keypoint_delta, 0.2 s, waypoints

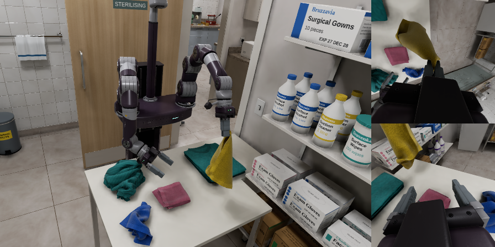R -12 804 982, 85 41 -33, -36 1 -93, 94. L 239 575 977, 15 91 -39, 28 -42 -86, 7. Base. Camera 1815, 5 48 87, 99 -10 0

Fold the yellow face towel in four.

R500500500 L500501502499501500497497490 B500500500
